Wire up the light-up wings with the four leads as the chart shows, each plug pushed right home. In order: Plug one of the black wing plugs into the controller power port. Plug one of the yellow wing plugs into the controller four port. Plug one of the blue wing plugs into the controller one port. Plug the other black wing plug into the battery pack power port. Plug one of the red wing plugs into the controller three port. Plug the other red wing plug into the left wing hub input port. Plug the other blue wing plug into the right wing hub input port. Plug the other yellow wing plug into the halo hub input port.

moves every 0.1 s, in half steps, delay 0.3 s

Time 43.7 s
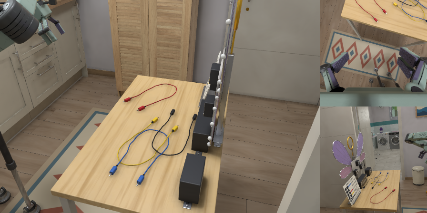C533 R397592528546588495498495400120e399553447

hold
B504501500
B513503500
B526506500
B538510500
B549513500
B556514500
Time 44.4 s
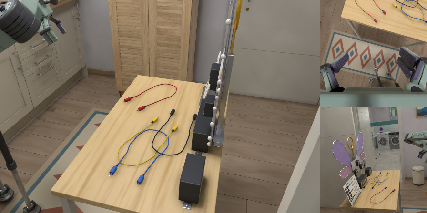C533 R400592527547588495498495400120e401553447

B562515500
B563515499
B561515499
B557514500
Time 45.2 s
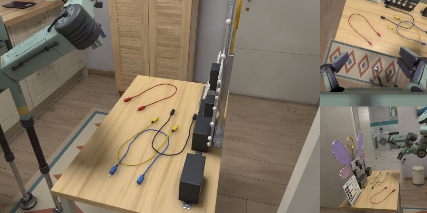C533 R444593516546589495498495400120e446553436

hold
hold
hold
hold
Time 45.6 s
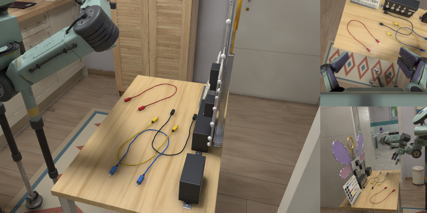C533 R458593513546589495498495400120e459553433

hold
hold
hold
R512510492499496498488
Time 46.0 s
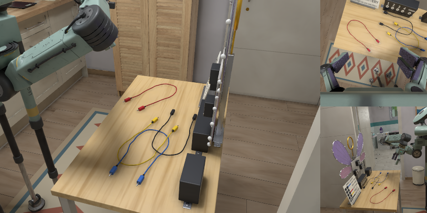C533 R457592513546588494498495400120e459553433

R528520482499490498475
R544534468499482496500
R559546458498474494468
R568552453495468493500
R571554450497464491472
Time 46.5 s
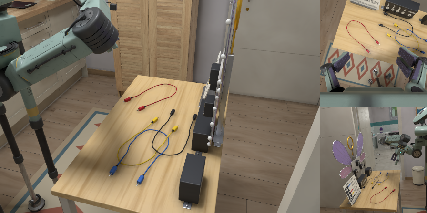C533 R459594511547588496501494400114e460555430

R571556450498462488500e488576398
R571556450498460488478
R573556449499458490500
R571554450499460490480
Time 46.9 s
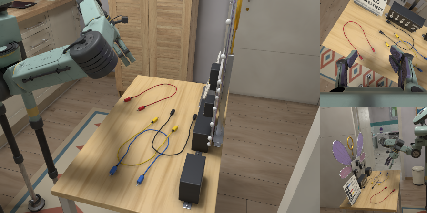C533 R473605502551586505523491403079e460566411

R573556449500458487500
R573556449502458487479
R571556450502458489500
R573558449502458489482
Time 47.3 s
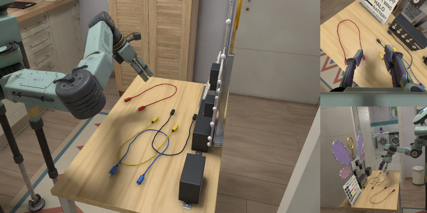C533 R488617491554582519550487414053e454583390

R573558449504460488500
R572558452505464490500
R573558455506466492500
R575558461504468492500
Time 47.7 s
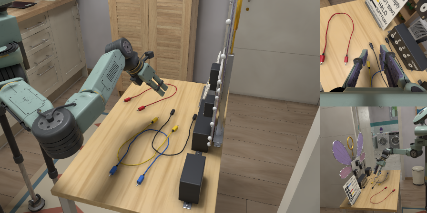C533 R504629481552577537572483433029e441600375

R571556467504474492500
R560550477502482495500
R544536487501490497500
R529524492
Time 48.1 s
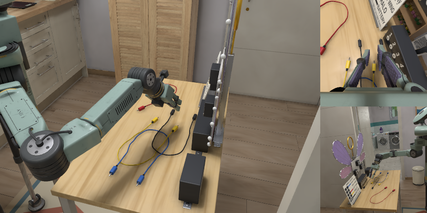C533 R519641471546572552586479453020e434612371

R515514495
hold
hold
hold
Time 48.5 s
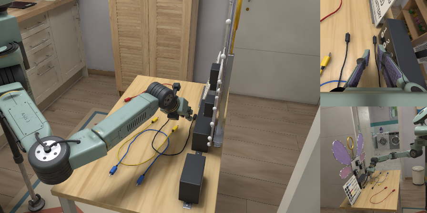C533 R529649468542571557589478461020e436617373

hold
R502506499
R504512501
R508520499
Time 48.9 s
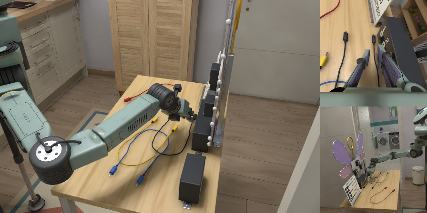C533 R530650467543571557589478461020e436618374

R511524500
R511528500
R508526504
R504522505
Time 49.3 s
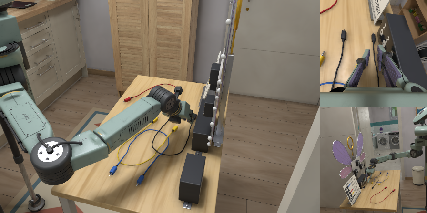C533 R531652467543571557589478461020e436619374

R503518508
R503510509
R505504513502502499500
R501500516503504501500
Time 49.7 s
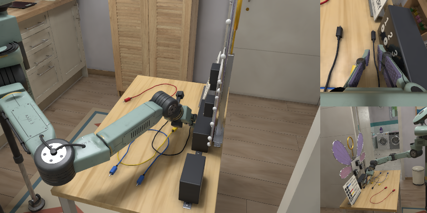C533 R532658468542571557589478461020e437621376

R496500520501508504500
R491498524502516506500
R488498527503522509500
R486498528504526511500
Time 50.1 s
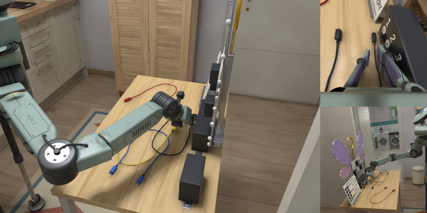C533 R533659471543570557589479459020e438622377

R483498525503528514500
R481498524503530516500
R481498519503530516500
R484500516503528514500
